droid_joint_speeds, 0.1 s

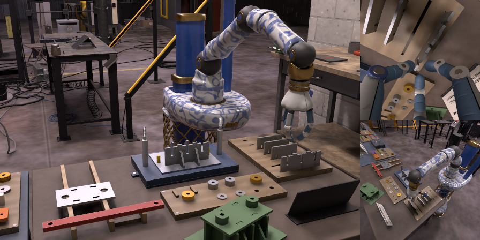R joints -9 48 -12 63 10 70 -3, 646 29 952, 0 0 -100, 100 1 0, 20, tips 0 -18 146, 15 9 146, -16 9 146. Torso joints 519. Base. Camera 1561 -680 1388, -89 32 -33, 34 94 0

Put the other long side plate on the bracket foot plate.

[-0.05, 0.18, 0.03, -0.14, 0.01, -0.05, 0.09, 0.86, 0.000, 0.000, 0.000, 0.000, 0.000, 0.000, 0.000, 0.000, 0.000, 0.000, 0.000, 0.000, 0.00]
